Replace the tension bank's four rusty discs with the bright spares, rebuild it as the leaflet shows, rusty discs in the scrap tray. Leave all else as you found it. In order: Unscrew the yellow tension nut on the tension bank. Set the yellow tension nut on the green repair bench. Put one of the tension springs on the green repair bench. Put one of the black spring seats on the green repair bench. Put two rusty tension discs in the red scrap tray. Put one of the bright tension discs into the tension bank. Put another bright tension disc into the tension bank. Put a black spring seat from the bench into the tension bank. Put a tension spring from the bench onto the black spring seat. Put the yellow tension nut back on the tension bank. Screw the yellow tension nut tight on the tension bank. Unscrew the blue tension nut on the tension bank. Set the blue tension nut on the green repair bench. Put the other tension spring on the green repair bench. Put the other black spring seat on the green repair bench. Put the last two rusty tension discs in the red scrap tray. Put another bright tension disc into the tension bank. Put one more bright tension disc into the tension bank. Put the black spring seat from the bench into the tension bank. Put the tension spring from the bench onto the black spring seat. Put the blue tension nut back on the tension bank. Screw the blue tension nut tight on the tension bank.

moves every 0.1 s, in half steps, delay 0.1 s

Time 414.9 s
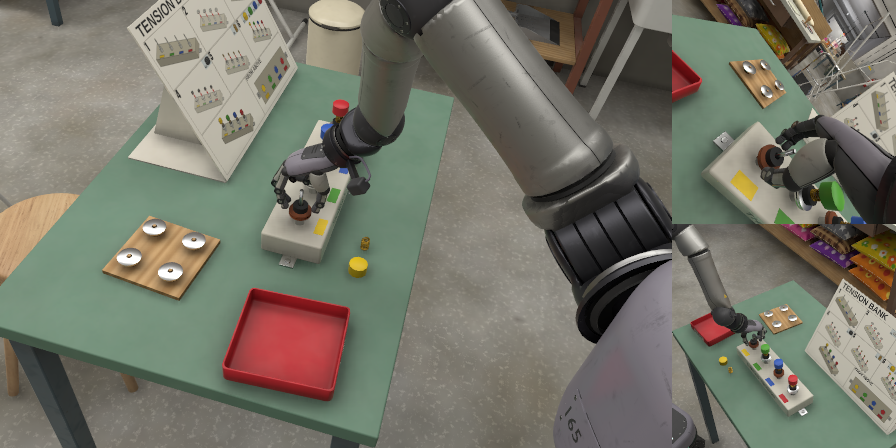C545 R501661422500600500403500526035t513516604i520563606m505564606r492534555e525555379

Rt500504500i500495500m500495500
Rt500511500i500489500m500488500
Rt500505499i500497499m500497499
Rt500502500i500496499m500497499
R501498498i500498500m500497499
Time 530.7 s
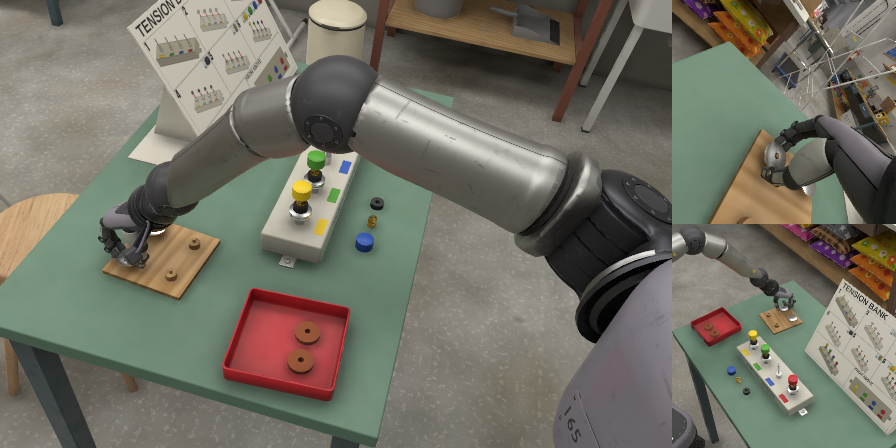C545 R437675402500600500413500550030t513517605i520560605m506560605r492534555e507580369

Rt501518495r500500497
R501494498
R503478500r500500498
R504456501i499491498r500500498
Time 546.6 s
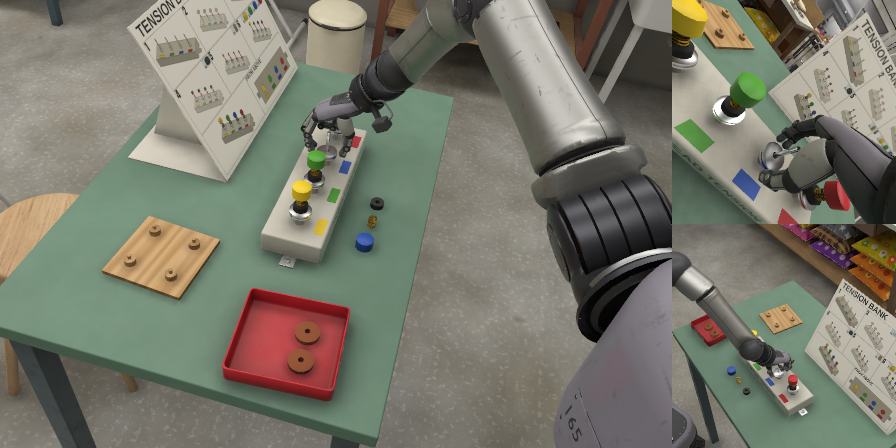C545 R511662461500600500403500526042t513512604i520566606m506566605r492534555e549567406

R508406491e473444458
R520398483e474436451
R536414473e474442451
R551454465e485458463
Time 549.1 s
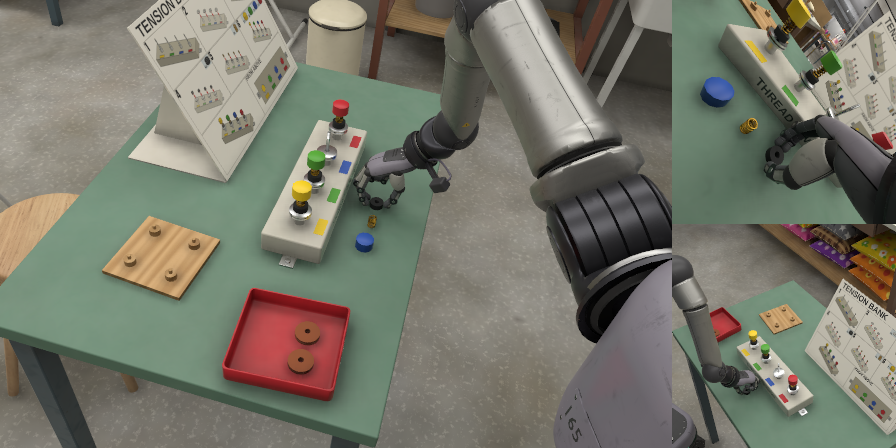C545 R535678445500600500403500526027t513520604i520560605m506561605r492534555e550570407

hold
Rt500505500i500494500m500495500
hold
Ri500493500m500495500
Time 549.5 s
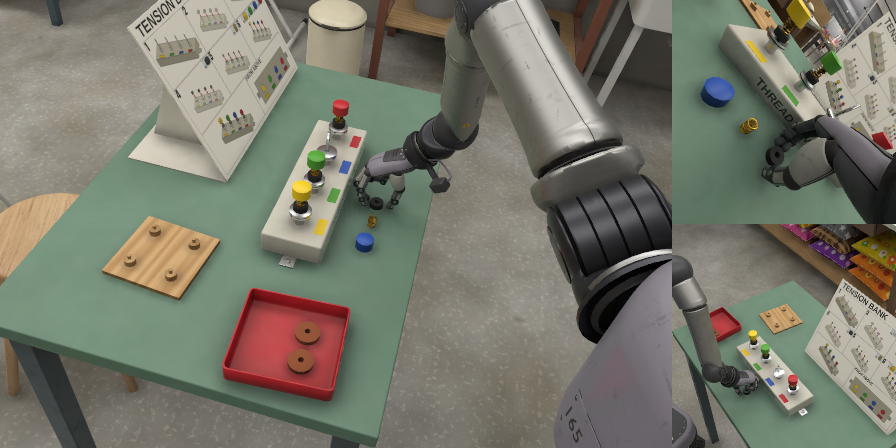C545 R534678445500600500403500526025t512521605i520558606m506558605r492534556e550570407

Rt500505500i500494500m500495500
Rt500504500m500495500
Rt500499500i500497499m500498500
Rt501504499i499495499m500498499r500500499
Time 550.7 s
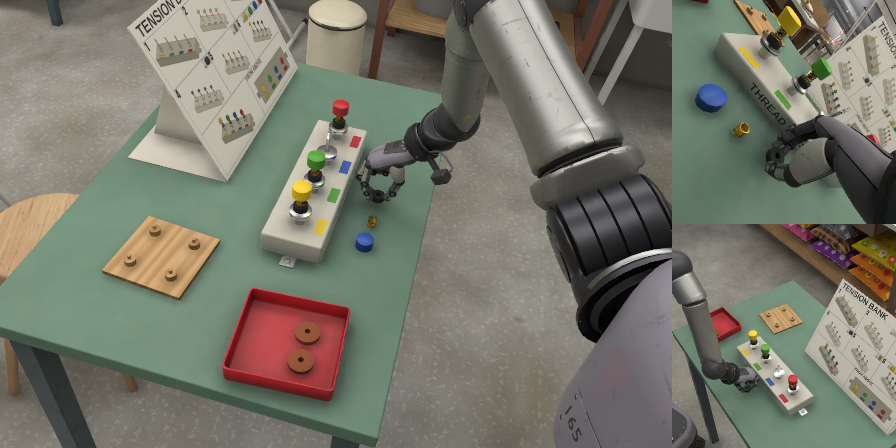C545 R534671446500600500403500526017t512524604i520552605m505554605r492534551e548565404

R436382537t501509498i499495499r500500498
R421386548r500501498
R413392554
R413412554
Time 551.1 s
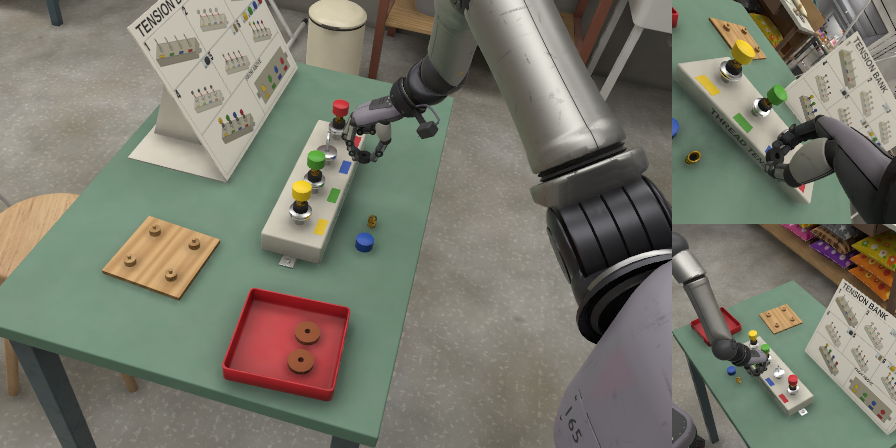C545 R523653453500600500403500526017t512524604i520553606m505554605r492535548e542558397

R418440548
R436476537r500501499
R459510523
R480526511502500501500e493528515
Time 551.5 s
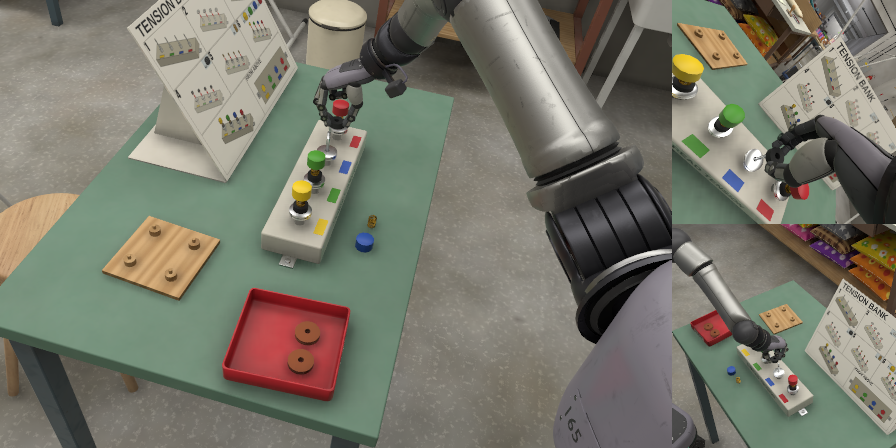C545 R512647460500600499403501526017t512524604i520553606m505554605r492536547e539560397

hold
hold
hold
hold
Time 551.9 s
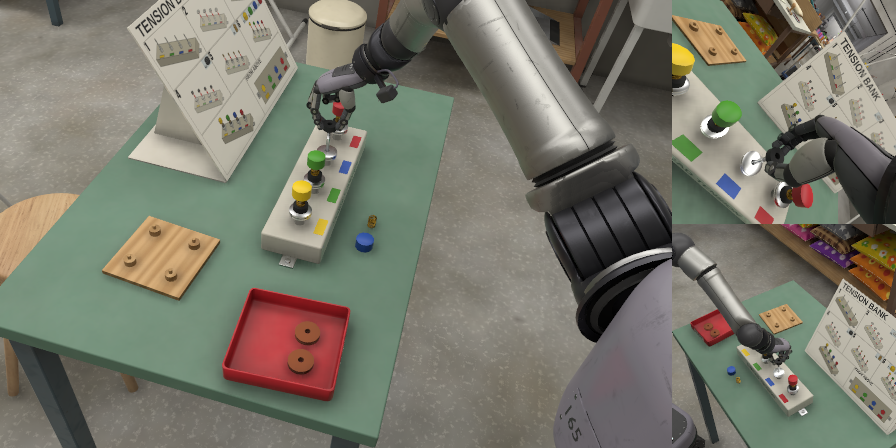C545 R511650460500600500403500526017t512524604i520553606m505554605r492536547e538562398

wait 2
R501502496
R501508496
R501514496
R500522497
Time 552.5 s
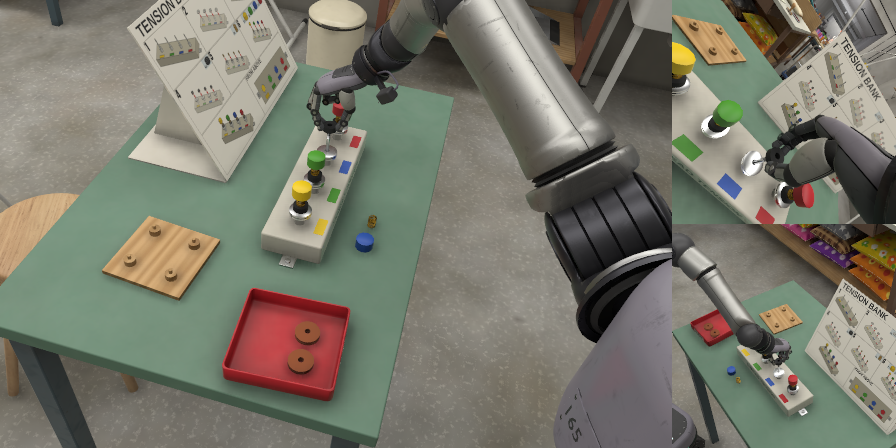C545 R511651460500600500403500526017t512524604i520553606m505554605r492536547e538563398

R500528497
R500536497
R500540497
R501540498
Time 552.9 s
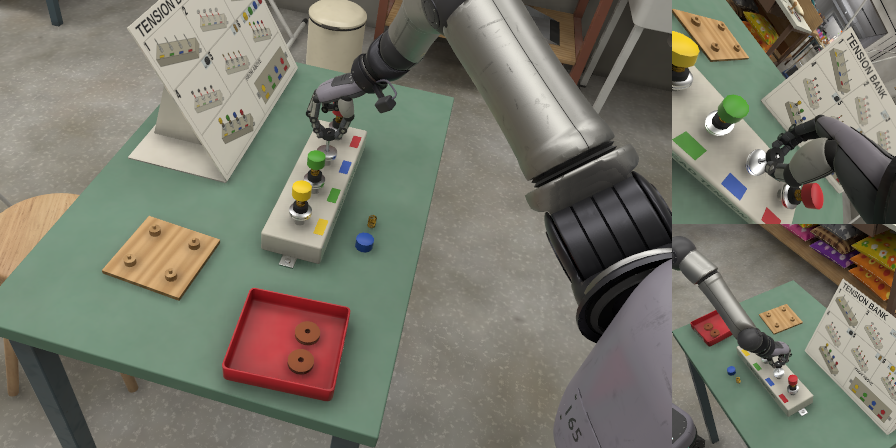C545 R511656460500600500403500526017t512524604i520553606m505554605r492536547e539565400

R500534500
R501522498
R500512497
hold
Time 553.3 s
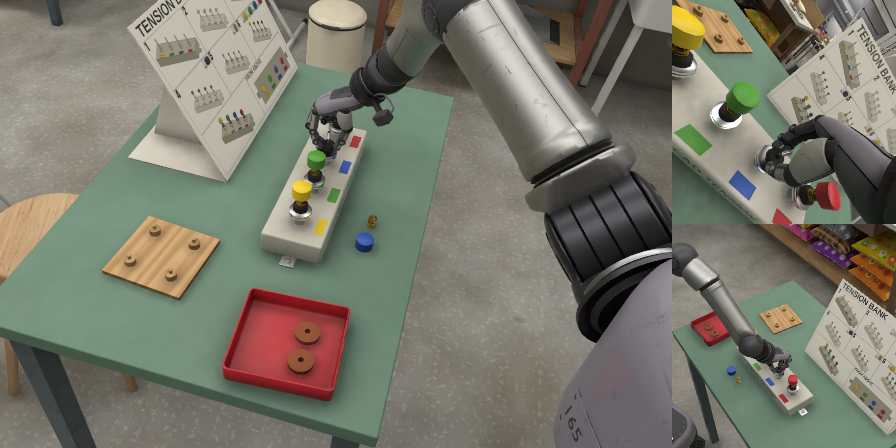C545 R511661460500600500403500526017t512524604i520553606m505554605r492536547e540568402

hold
hold
hold
hold
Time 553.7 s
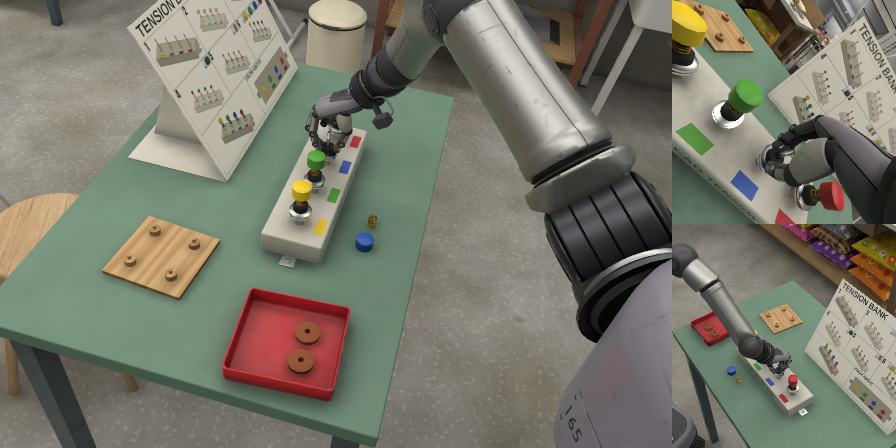C545 R511661460500600500403500526017t512524604i520553606m505554605r492536547e540568402

hold
Rt501505499i499497499m500498499
Rt500499500i500499500m500499500
Rt500499500i500502500m500502500
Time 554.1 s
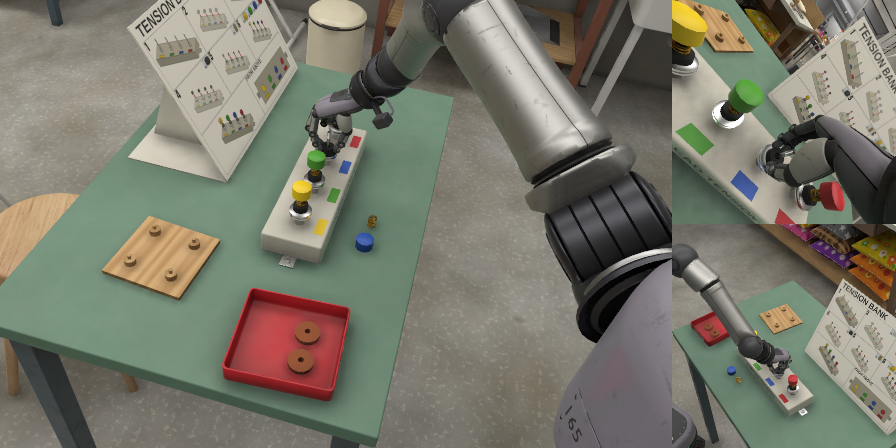C545 R511661460500600500403500526018t512523604i520553606m505554605r492536547e540568402

Rt500498500i500503500m500503500
Rt500497500i500505500m500504500
Rt500493500i500510500m500507500r500499502
Rt501495500i500510499r500499504
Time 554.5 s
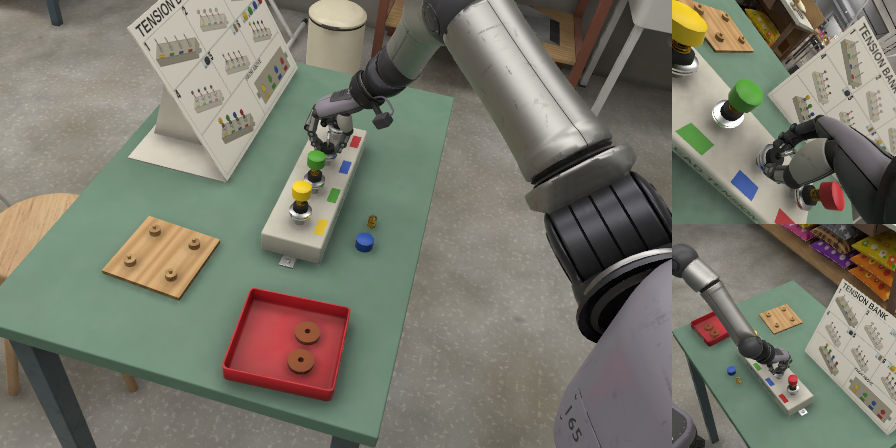C545 R511661460500600500403500526026t512519604i520558606m505559605r492536547e540568402

Rt501497500i500506499r500498505
Ri500501500m500501500r500499505
Ri500499500r500499504
R501488498i500498500r500500503
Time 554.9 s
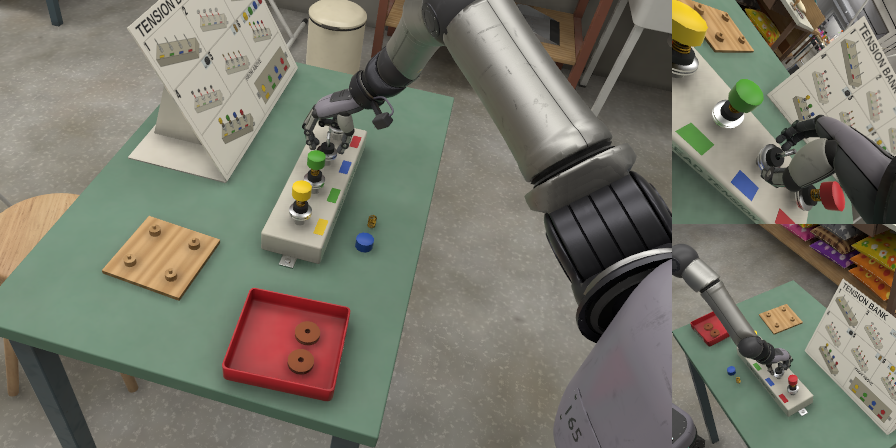C545 R511661460500600500403500526034t513516604i520563605m505562605r492534553e540568402

R498470499
R501444496
R506420490
R518420473e492444461
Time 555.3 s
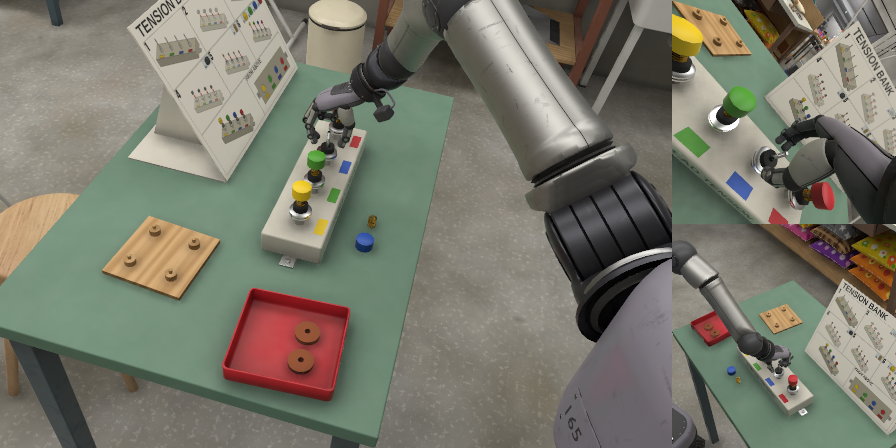C545 R511657460500600500403500526033t513516604i520562605m505562605r492534555e540566401

R533442452
R548480436
R555518424
R561546418
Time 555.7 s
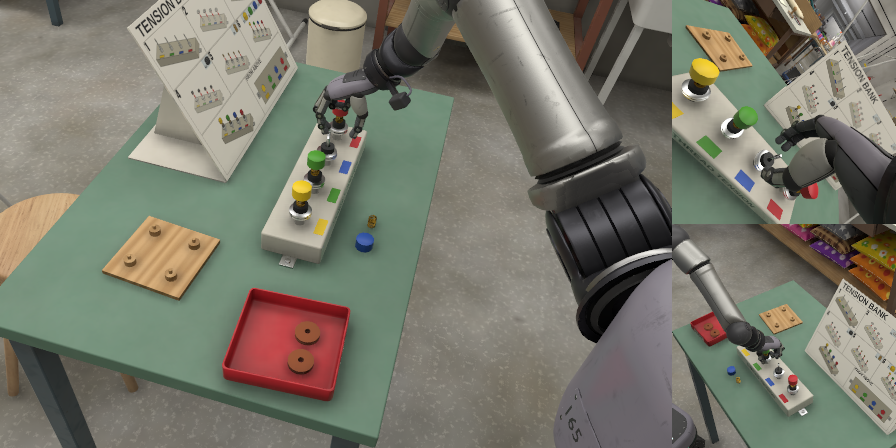C545 R517649452500600500403500526033t513516604i520562605m505562605r492534555e540555394

R563564415e523492507
R562574413e518506516
R559580416e498524517
R550578430e494534522
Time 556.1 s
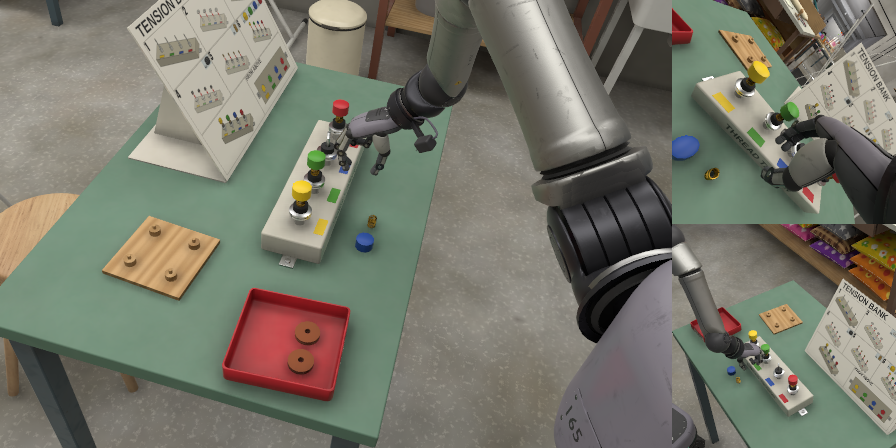C545 R526660439499600500403499526033t513516604i520562605m505562605r492534555e543555396

R536568449
R522550469
R512530484
hold
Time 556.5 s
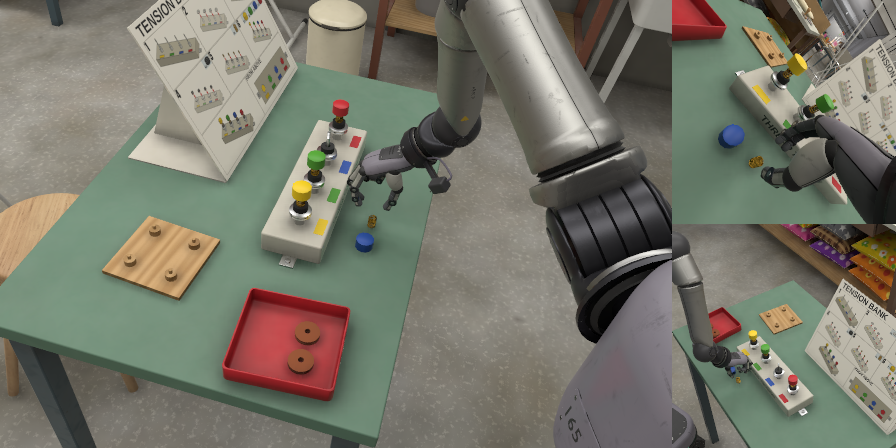C545 R531669433500600500403500526033t513516604i520562605m505562605r492534555e543560399

hold
hold
hold
R500514497t500504500i500496500m500496500
R500530497t500503500i500499500m500498500
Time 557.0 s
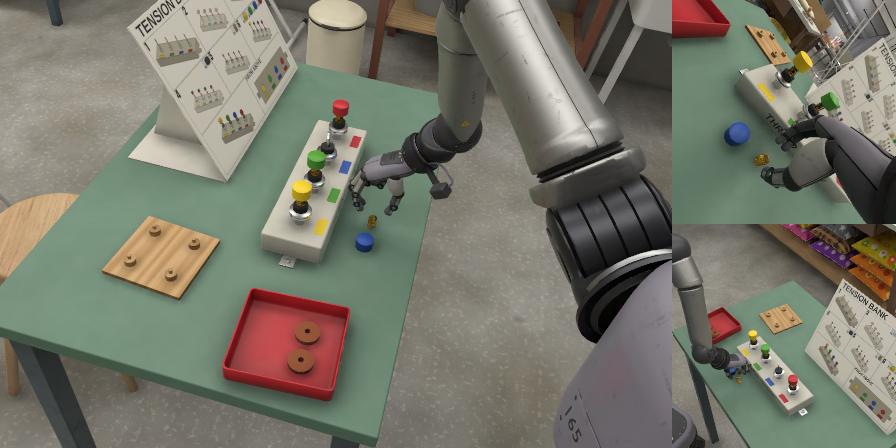C545 R531670432500600500403500526032t513517604i520561605m505561605r492534555e543560399

R500540497t500508499i500497500m500496499r500500499
R501540498t500501500i500499500m500499500r500500501
R501530498t500504499i500497499m500497499r500500499
Rt500498500i500501500m500501500r500500501
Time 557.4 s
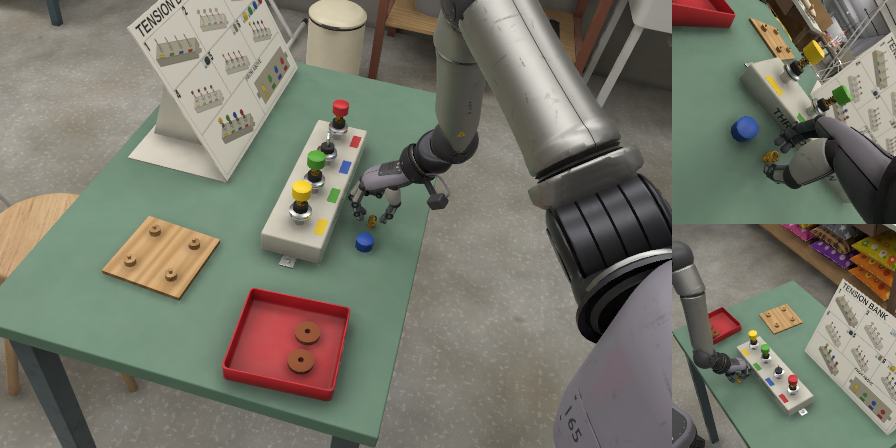C545 R532677432500600500403500526024t513521604i520559605m505558605r492534555e544565402

Rt500503500i500498500m500498500r500500499
Rt500507499i499497500m500497499r500500498
Rt501511497i499494499m500495498
Rt500497501i500501501m500501501r500500501
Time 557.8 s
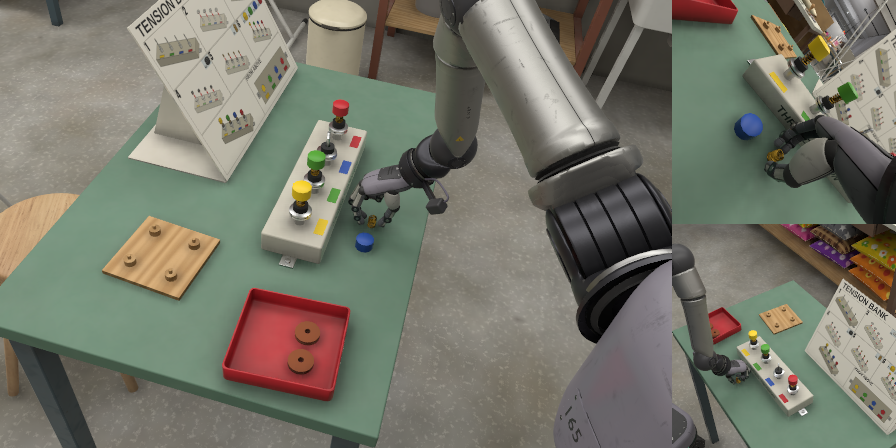C545 R532677432500600500403500526015t513527603i519555605m505555604r492534553e544566403

Rt500498502i501498501m500498502
Rt499498502i501497501
Rt500503501i500494500m500495500
Rt500505500i500493500m500494500
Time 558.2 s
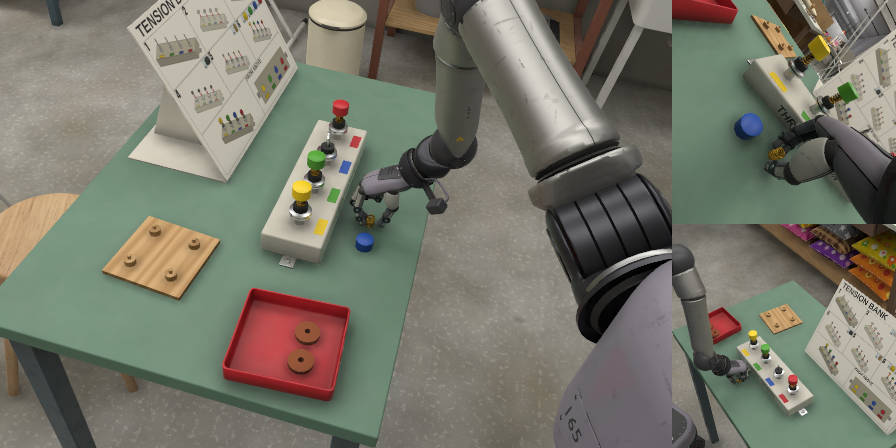C545 R532677432500600500403500526015t513526605i520553606m505554606r492534555e544566403

Rt500503499i500498499m500498499
Rt500507498i499496499m500496499r500500499
R498494499t501509497i499496498m500496498r500500497
R498476499
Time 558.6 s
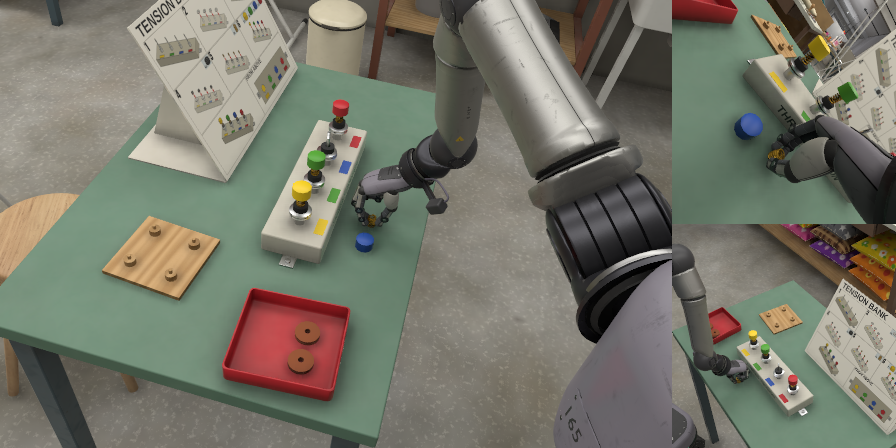C545 R532677432500600500403500526008t513529604i520550605m505550605r492534554e544565403

R496452502
R483422520i499496499r500500498
R469402539r500500498
R451396563r500500498
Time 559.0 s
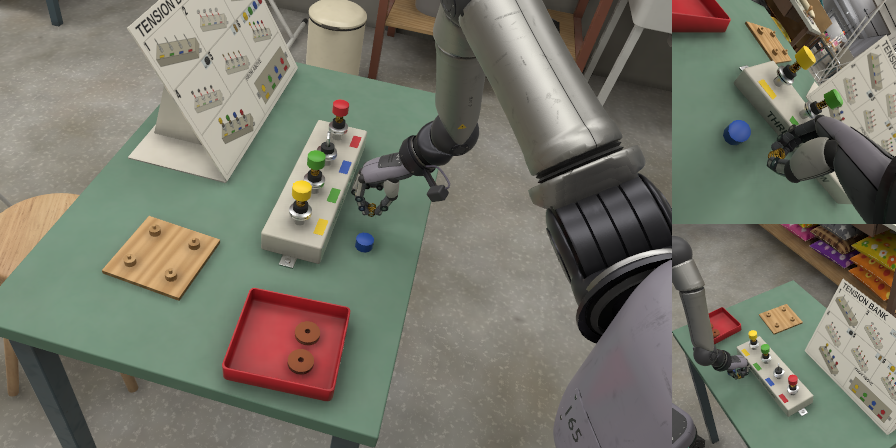C545 R530668435500600500403500526007t513530604i520550605m505550605r492534551e542559398

R438400581
R430408593r500500498
R428414599
R430426593
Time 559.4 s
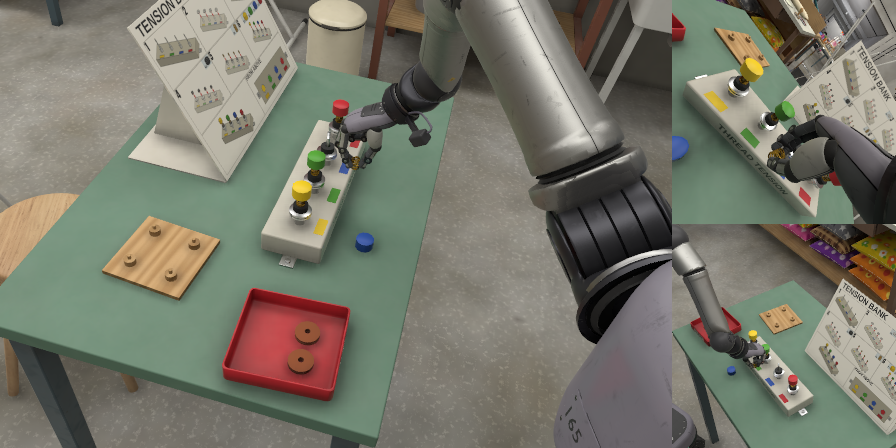C545 R520653449500600500403500526007t513530604i520550605m505550605r492534549e539556394

R438444581r500501498
R455476559
R471502536
R486512517
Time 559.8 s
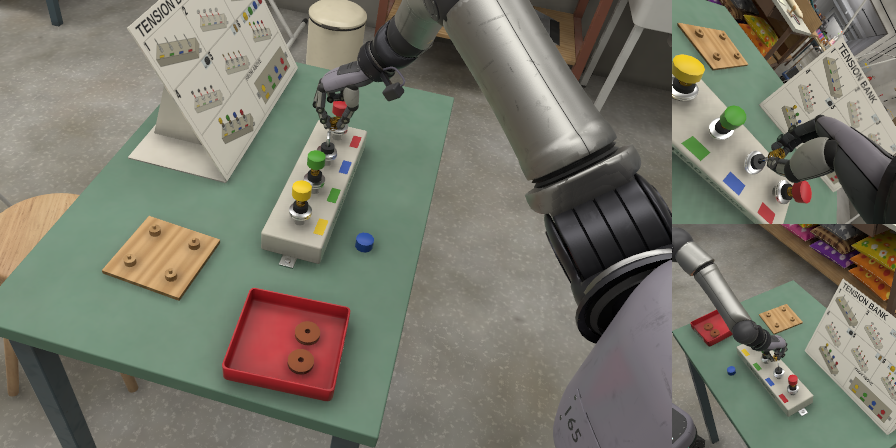C545 R512648459500600500403500526007t513530604i520550605m505550605r492535547e537561396

R495510506m500496498r500501499
hold
hold
hold
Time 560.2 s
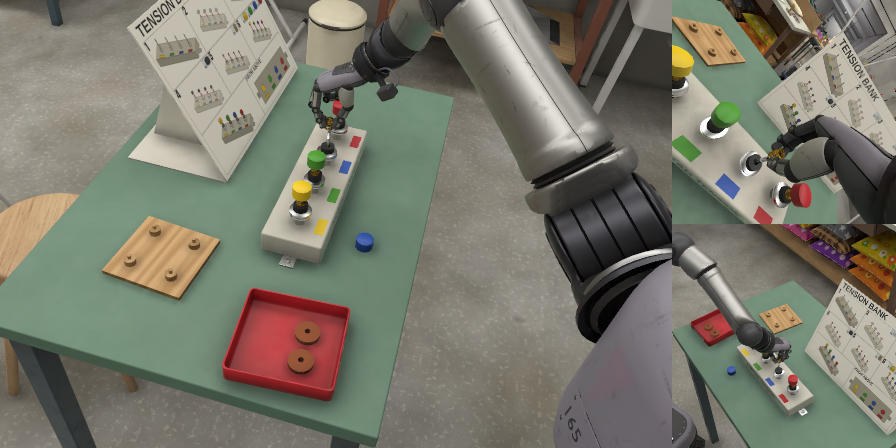C545 R511649461500600500403500526007t513530604i520550605m505550605r492536546e537562397

R501500496
hold
R501506496
R503514497
R503526497
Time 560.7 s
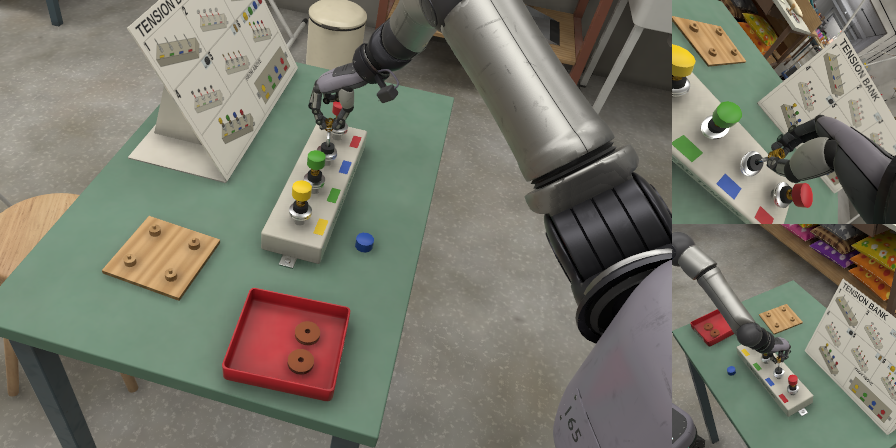C545 R511650460500600500403500526007t513530604i520550605m505550605r492536546e538562397

R501534498e497524513
R501538498
R500536497
R500526497
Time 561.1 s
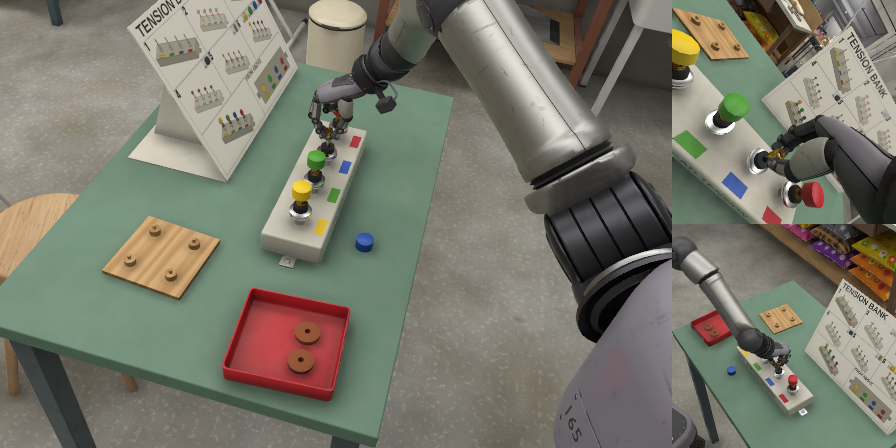C545 R511656460500600500403500526007t513530604i520550605m505550605r492536546e537566399

hold
hold
hold
R501500498
hold
